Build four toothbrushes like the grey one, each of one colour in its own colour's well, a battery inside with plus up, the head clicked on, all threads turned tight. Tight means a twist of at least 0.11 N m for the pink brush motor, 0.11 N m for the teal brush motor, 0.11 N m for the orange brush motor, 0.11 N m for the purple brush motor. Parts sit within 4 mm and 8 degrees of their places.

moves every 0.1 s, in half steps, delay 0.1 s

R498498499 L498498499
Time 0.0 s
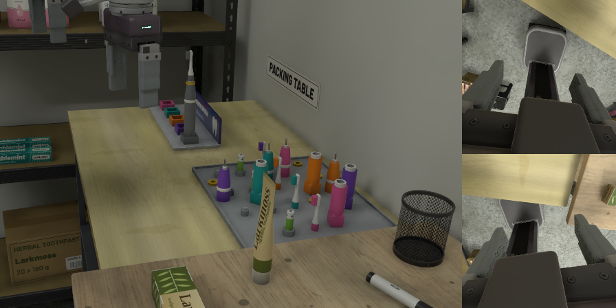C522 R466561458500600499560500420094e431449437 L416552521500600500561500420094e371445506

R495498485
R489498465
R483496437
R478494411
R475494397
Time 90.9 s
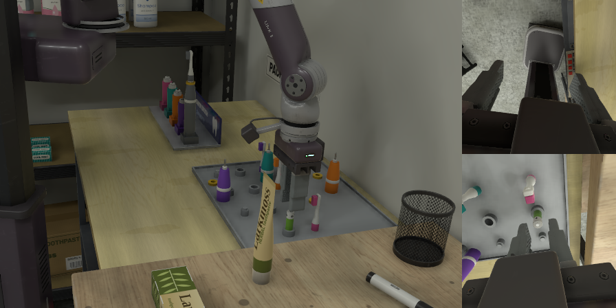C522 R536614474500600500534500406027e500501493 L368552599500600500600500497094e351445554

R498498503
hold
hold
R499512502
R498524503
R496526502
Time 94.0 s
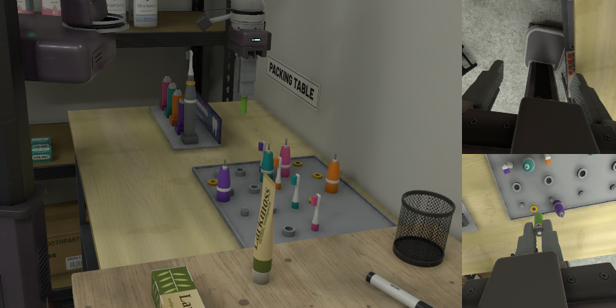C522 R511575525500600499533499406012e475459526 L368552599500600500600500497094e352445554

R449462600
R449462600
R449462600e464470534 Le499500502
R450462601
R450462601
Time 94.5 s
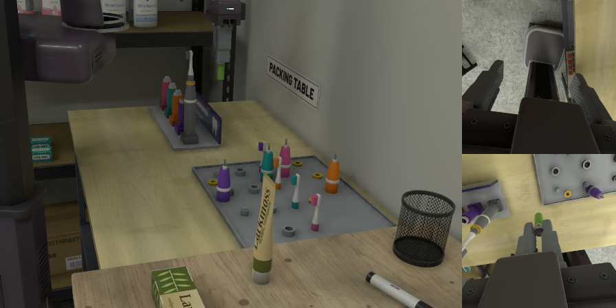C522 R499566551501600498533498406012e461452537 L368552599500600500600500497094e352445554

R449462600
R447462599
R447462599
R449462600
R449468600502500504500
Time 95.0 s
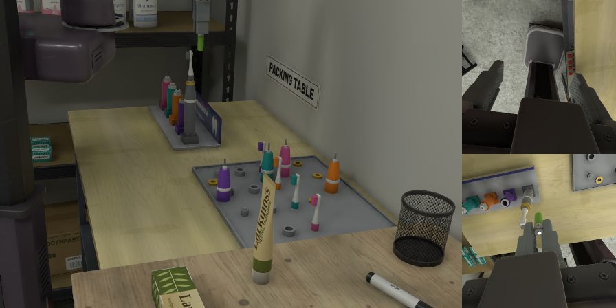C522 R486556577501600499533498406012e453448543 L368552599500600500600500497094e352444554

R452484595
R466532568
R481580538
R491606514
R498612503503502499500
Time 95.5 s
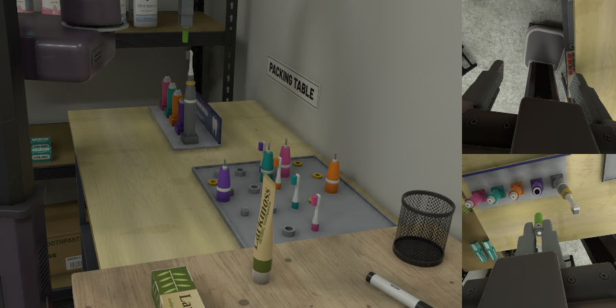C522 R476560597500600499533499406012e454452556 L368552599500600500600500497094e352444554

R499612497
R499608497
R499588497
R498562496
R498532496
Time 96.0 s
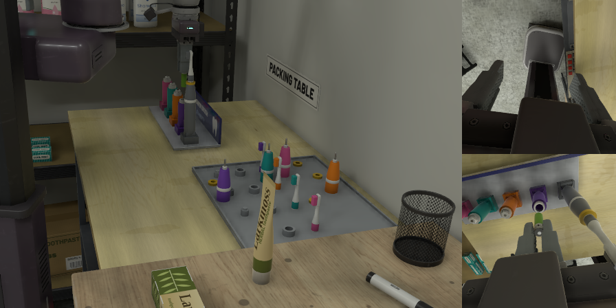C522 R476588598500600499532499405012e462468572 L368552599500600500600500497094e352444554

hold
hold
hold
hold
hold
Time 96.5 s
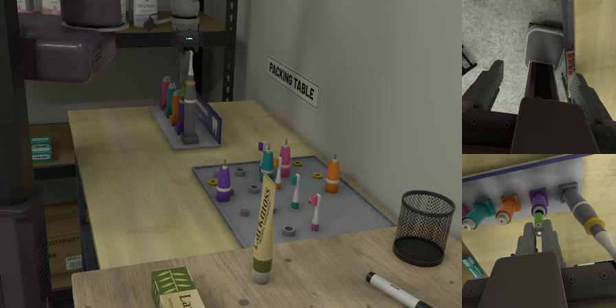C522 R476592597500600500532500405012e463471574 L368552599500600500600500497094e352444554

R499504497
R498510496
R498508496
hold
hold
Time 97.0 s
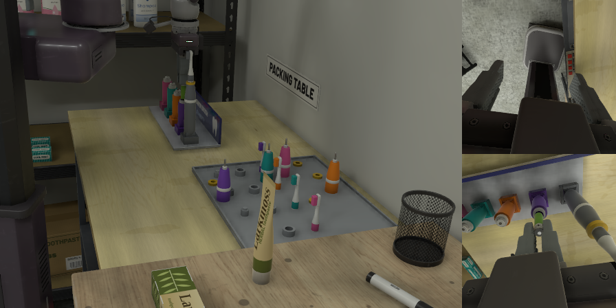C522 R476594597500600500532500405012e464473575 L368552599500600500600500497094e352445554

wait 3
R499496494
hold
R499498497
hold
hold
R498500499
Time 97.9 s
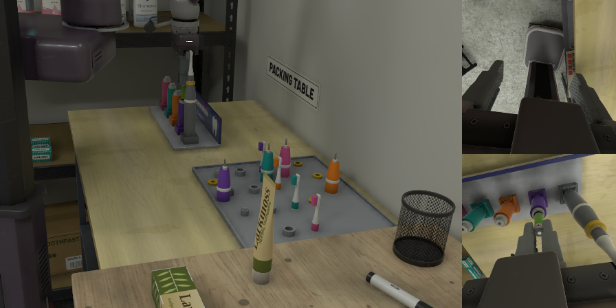C522 R476594597500600500532500405012e464472574 L368552599500600500600500497094e352445554

R498502499
R498504499
R499506497
hold
hold
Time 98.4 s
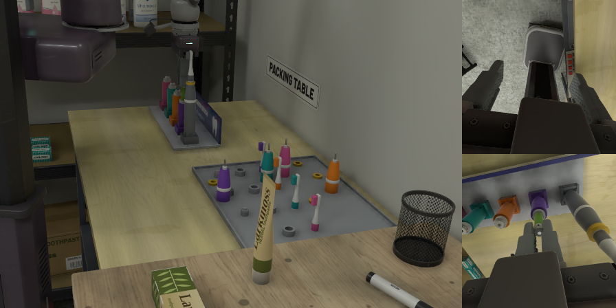C522 R476596597500600500532500405012e464473575 L368552599500600500600500497094e352444554

hold
R497512498
R497526498
R498534499
R501534498
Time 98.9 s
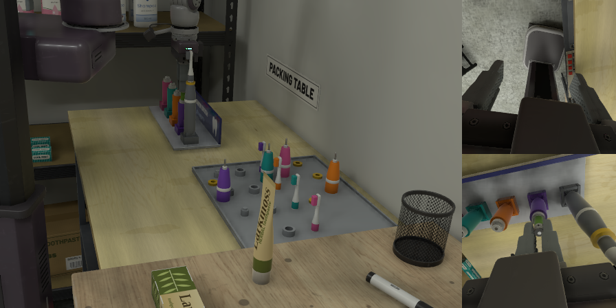C522 R476599597500600500532500405012e465476577 L368552599500600500600500497094e352445554

R499524497
R499514497501500498515
hold
hold
R498498499
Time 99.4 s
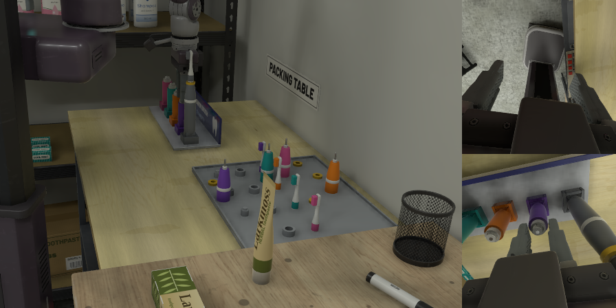C522 R476605597500600500532500405027e466481579 L368552599500600500600500497094e352444554

R498496499
R498476499500494500500
R498448499500486500500
R497420498500476500500
R497400498500466500500
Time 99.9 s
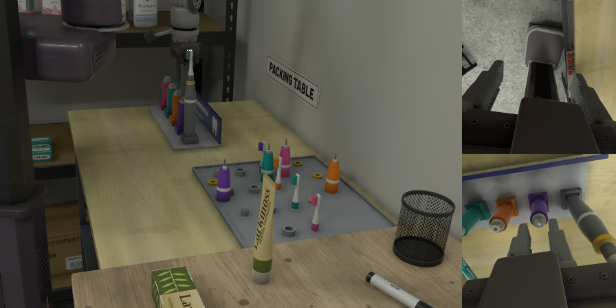C522 R476599597500600500537500407027e465477577 L368552599500600500600500497094e352444554

R498390499500462500500
R499390497499462502500
R502394497499464502500
R508404491497462501500
R527436472498462499500
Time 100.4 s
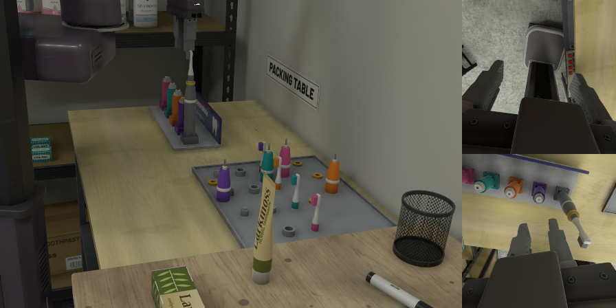C522 R476570597500600501567500426027e457458562 L368552599500600500600500497094e352445554

R549470453500462500500
R566498437500462500500
R575516429498462499500
R579524424498464499500
R580526423498464499500
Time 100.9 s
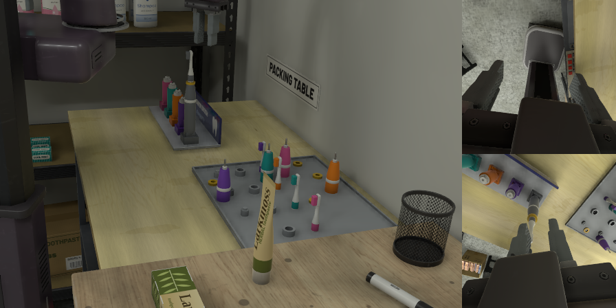C522 R490565585500600501587501451027e461454553 L368552599500600500600500497094e352445554

R580526423498462496500
R579524424498462496513
R577524423499464497500
R580524423499464497500
R580524423498462496500
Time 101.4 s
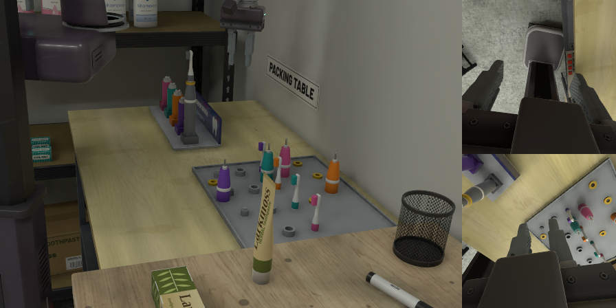C522 R513573564499600501599501486027e475459546 L368552599500600500600500497094e352444554

R580526423498462496500
R577526423498462496500
R575528427499462497500
R564540436499462497500
R548556450497462498500
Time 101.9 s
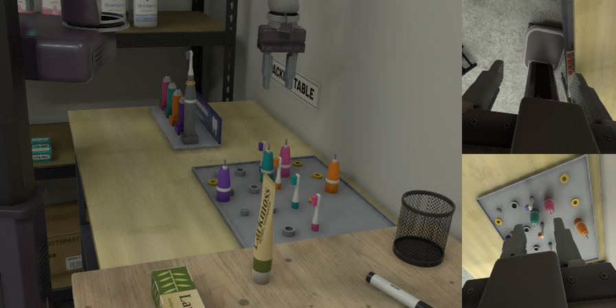C522 R533580545499600501598501521040e490468537 L368552599500600500600500497094e352444554

R528578470497464498500
R511592486499466497500
R502580494499474497500
R497556498499482497500
R496528500
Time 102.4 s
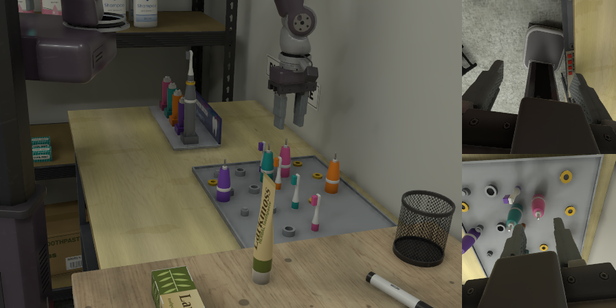C522 R539601539499600500588501548040e502484535 L368552599500600500600500497094e351444554

hold
R498500499
hold
R498502499
R498518499
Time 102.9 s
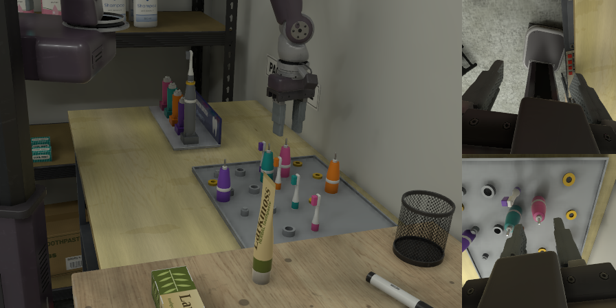C522 R539603539500600500587500550040e503486535 L368552599500600500600500497094e351444554

R498540499
R497560498
R497566498
R497554501
R497532501
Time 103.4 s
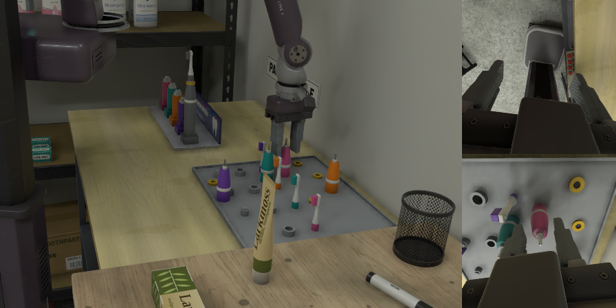C522 R539615539500600500587500550040e507496535 L368552599500600500600500497094e351444554

R498512499
hold
R498498499
R497498501500500500460
hold
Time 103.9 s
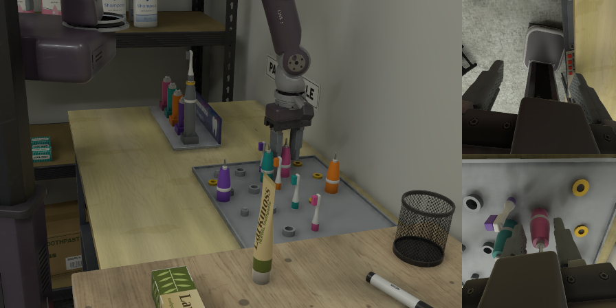C522 R539620539500600500587500550040e508500535 L368552599500600500600500497094e351444554

hold
hold
R498494499500498500500
R498474499500494500500
R498446499500488500500
R496418502500478500500
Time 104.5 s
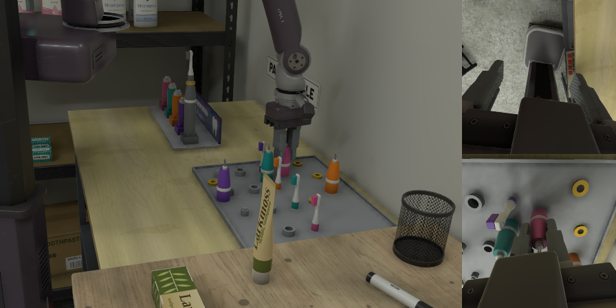C522 R539618539500600500586500551023e507498535 L368552599500600500600500497094e351445554

R492404509500468500500
R475418532500464500500
R457442556500462500500
R442468577499462502500
R434482589501464503500
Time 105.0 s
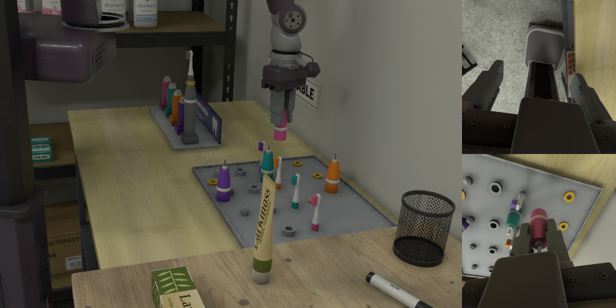C522 R534598546501600500568499573023e499481539 L368552599500600500600500497094e351445554

R429490593502464501500
R429490593502464501500
R429490593502464501500
R429490590502464501500
R429490590502464501500
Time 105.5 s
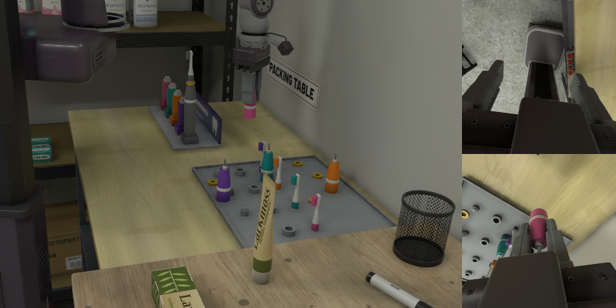C522 R518595567501600499544500590022e488475555 L368552599500600500600500497094e352444554

R428490592501464503500
R428492592501464503500
R429492593502464501500
R429490593502464501500
R428490592502464501500
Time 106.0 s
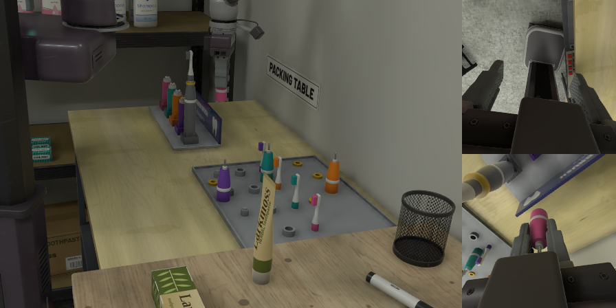C522 R500593591501600499512501599022e476474570 L368552599500600500600500497094e352444554

R428490592502464501500
R427490589502464501500
R428490592502464501500
R429490590501464503500
R429490590501464503500
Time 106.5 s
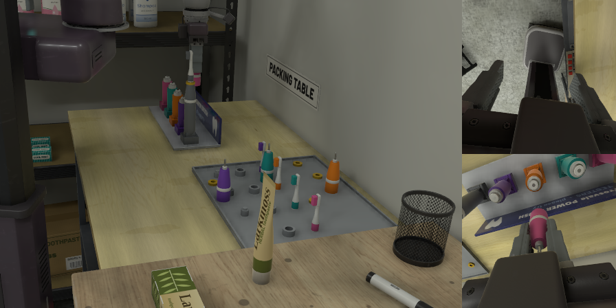C522 R480590618501600499475501597022e463477582 L368552599500600500600500497094e352444554

R428490592503464502500
R429494590503466502500
R433498583502468501500
R456508555502474501500
R477516526502484501500
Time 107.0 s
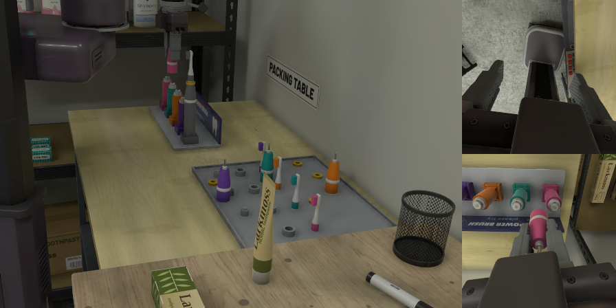C522 R463588642500600499446501584022e452484593 L368552599500600500600500497094e351444554

R491512506502492501500
R498504499
hold
hold
R498502499
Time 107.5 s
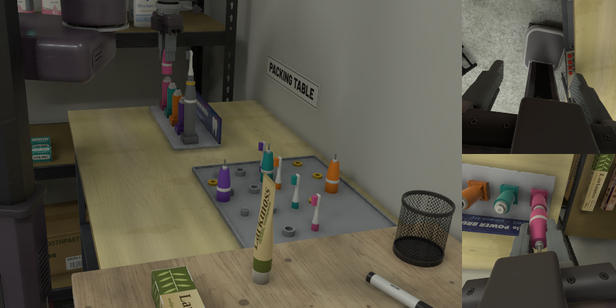C522 R460591645500600500440500580022e451487595 L368552599500600500600500497094e351444554

R500506500
R500512500
R501516498
R499518497
R499516497
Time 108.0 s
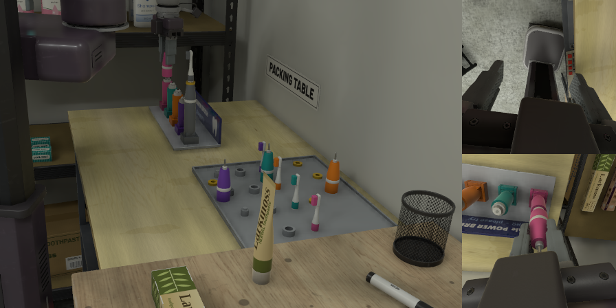C522 R460593646500600500440500580022e451489596 L368552599500600500600500497094e351444554

R499510497
hold
hold
hold
R498504499500546500500
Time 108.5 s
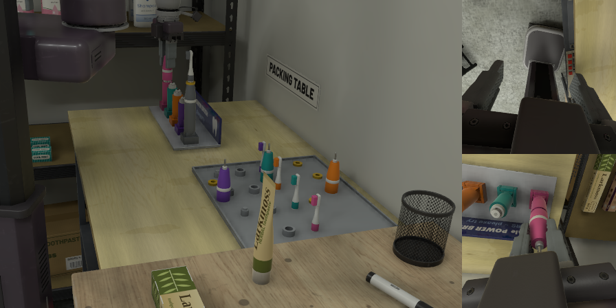C522 R460596646500600500440500580022e451491597 L368552599500600500600500497094e352444554

R498504499500590500500
R499504497502608501500
R499504497502612501500
R498504499501612503500
R498504499499612502500
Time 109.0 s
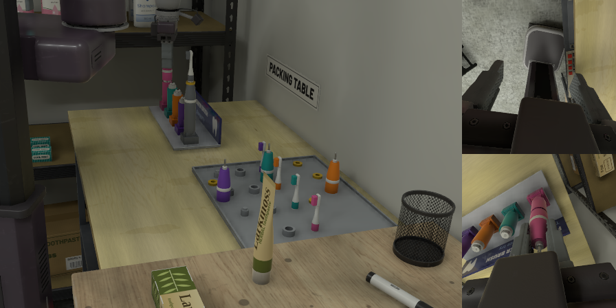C522 R460596646500600500508500600022e451491597 L368552599500600500600500497094e352444554

R498502499500612500500
R499502497500612500500
R499502497502612501500
R501502498502612501500
R501502498500610500500
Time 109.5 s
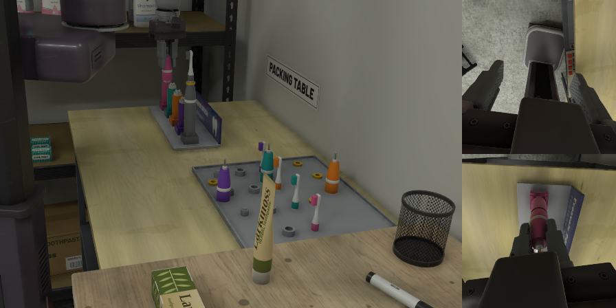C522 R460596646500600500590500544022e451491597 L368552599500600500600500497094e352444554

R501502498499610502500
R499502497500612500500
R499502497500612500500
R499502497500610500500
R499502497499612502500
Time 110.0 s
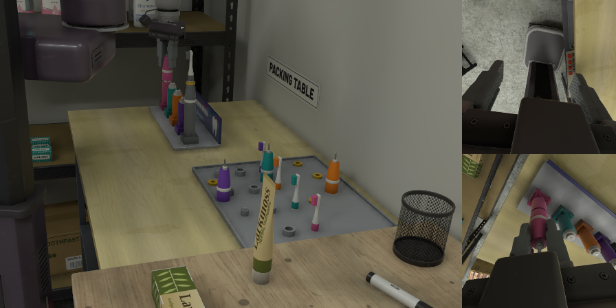C522 R460596646500600500590500455022e451491597 L368552599500600500600500497094e352444554

R499502497499612502500
R499502497499612502500
R499502497500612500500
R499502497500612500500
R499502497502612501500
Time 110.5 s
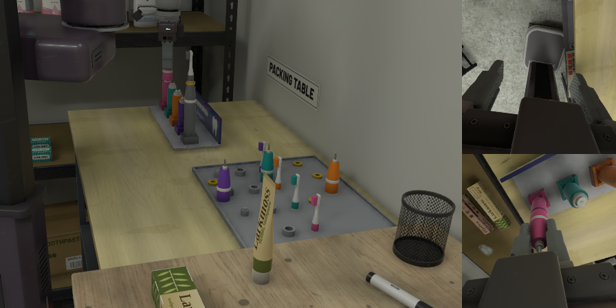C522 R460596646500600500499500400022e451491597 L368552599500600500600500497094e352444554

R499502497502612501500
R499502497501610503500
R498502499499610502500
R499502497499612502500
R499502497500604500500
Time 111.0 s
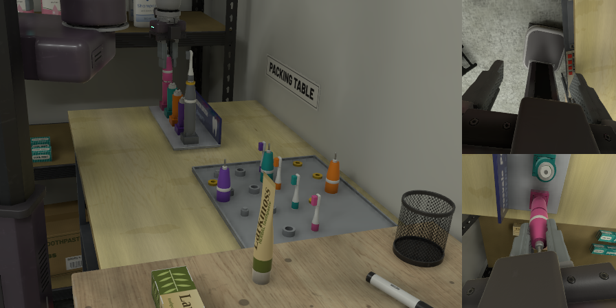C522 R460596646500600500414500449022e451491597 L368552599500600500600500497094e352444554

R498502496500566500500
R498502496500526500500
R499502497
hold
R499502497500500500515
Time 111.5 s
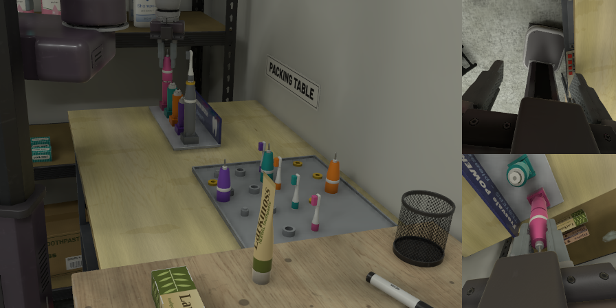C522 R460596646500600500400500496022e451491597 L368552599500600500600500497094e351444554

hold
hold
hold
R499498497500494500500
R499498497500454500500
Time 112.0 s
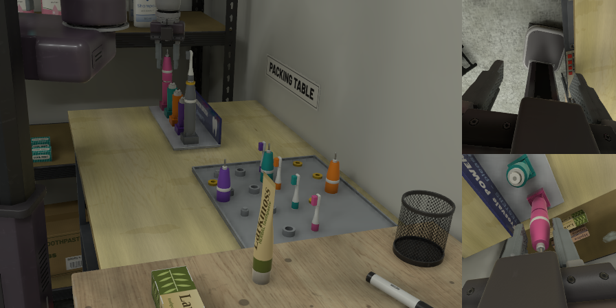C522 R460597646500600500400500496037e451491597 L368552599500600500600500497094e351444554

R498498499500412500500
R498498499500392500500
R498498499503390499500
R499498497503388499500
R499496497500388500500
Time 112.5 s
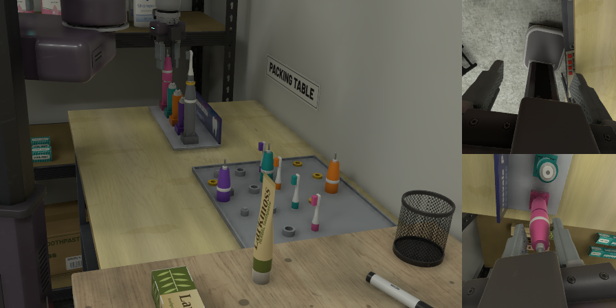C522 R460597646500600500429500430037e451492597 L368552599500600500600500497094e351444554

R499498497500388500500
R499498497501388498500
R499498497501388498500
R498498499500388500500
R498498499500386500500
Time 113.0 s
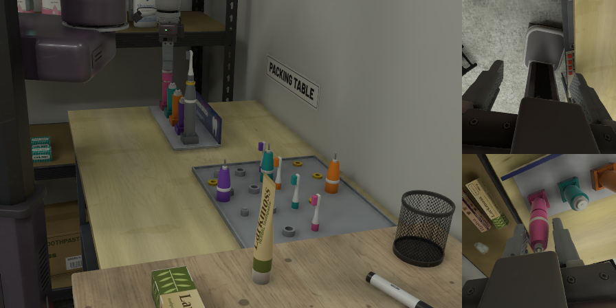C522 R460597646500600500514500401037e451491597 L368552599500600500600500497094e351444554

R499498497501388498500
R499498497501388498500
R499498497500388500500
R498498499500388500500
R498498499501388498500
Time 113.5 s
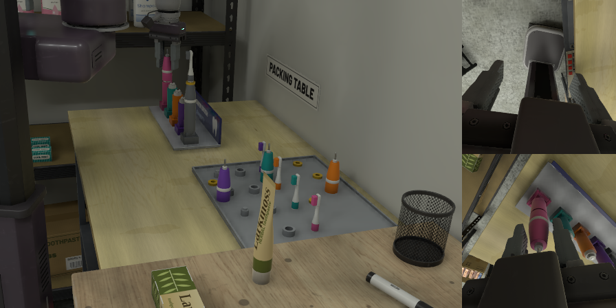C522 R460597646500600500596500473037e451491597 L368552599500600500600500497094e351444554

R499498497501390498500
R499498497501390498500
R499498497500388500500
R498498499500388500500
R498498499501388498500
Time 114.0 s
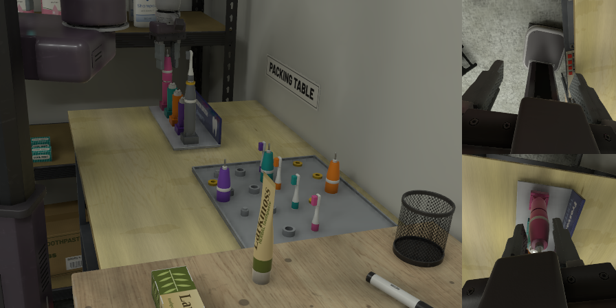C522 R460597646500600500572500569037e451492597 L368552599500600500600500497094e351444554

R499498497501388498500
R499498497501388498500
R499498497500388500500
R499498497500388500500
R499498497503388499500
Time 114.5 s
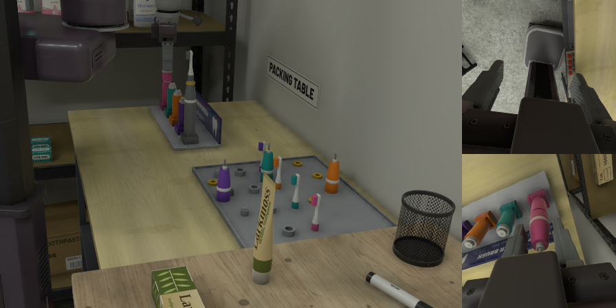C522 R460597646500600499476501597037e451492597 L368552599500600500600500497094e351444554

R498498499503388499500
R498496499501396498500
R499498497500434500500
R499498497500476500500
hold
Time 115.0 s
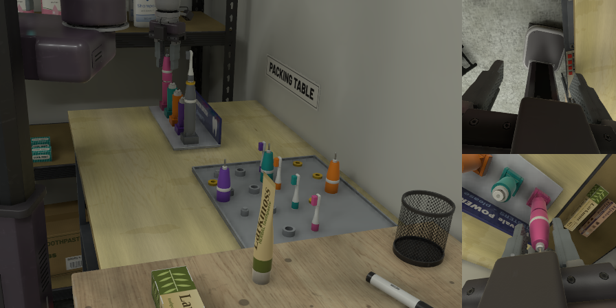C522 R460597646500600500409500542037e451491597 L368552599500600500600500497094e351444554

R498498499500500500462
hold
hold
hold
R499498497500508500500
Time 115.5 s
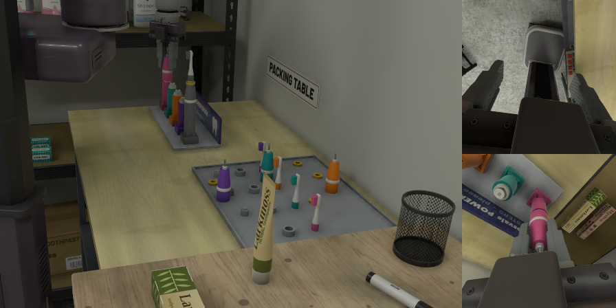C522 R460597646500600500408500540023e451492597 L368552599500600500600500497094e351444554

R499498497500548500500
R499498497500588500500
R498498499500608500500
R498498499500612500500
R498498499502612501500
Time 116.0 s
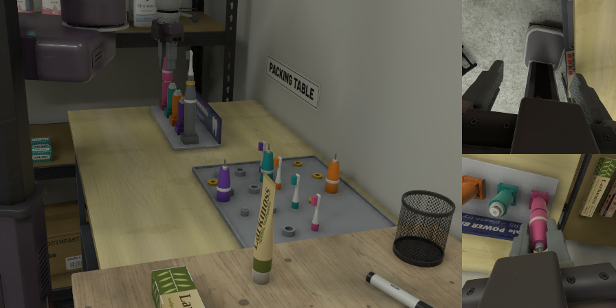C522 R460597646500600500442501582023e451492597 L368552599500600500600500497094e351444554

R499498497502612501500
R500498500499612502500
R500498500499612502500
R498498499500612500500
R499498497502612501500
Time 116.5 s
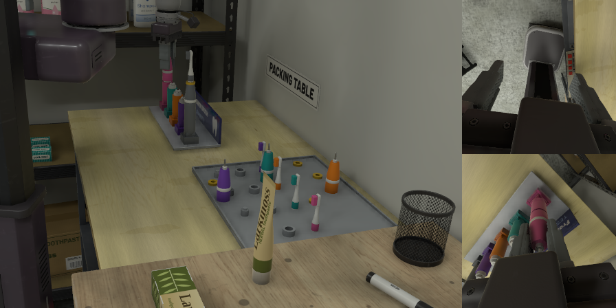C522 R460597646500600499541501591023e451492597 L368552599500600500600500497094e351444554

R499498497502612501500
R498498499500612500500
R498498499500612500500
R498498499500612500500
R499498497499612502500
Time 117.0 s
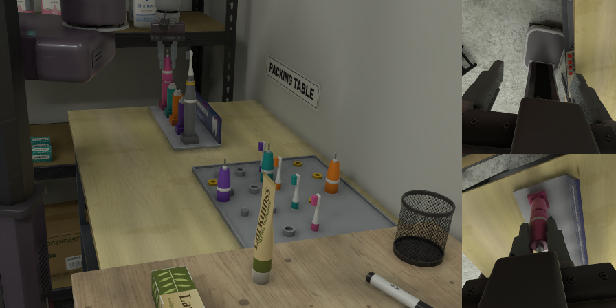C522 R460597646500600500599500510023e451492597 L368552599500600500600500497094e351444554

R499498497501612503500
R499498497502612501500
R498498499500612500500
R498498499500612500500
R498498499500612500500
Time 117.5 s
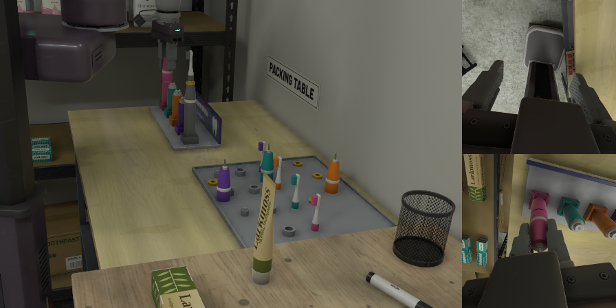C522 R460597646500600500559500419023e451492597 L368552599500600500600500497094e351444554

R499498497502612501500
R499498497502612501500
R498498499499612502500
R498498499499612502500
R498498499500612500500
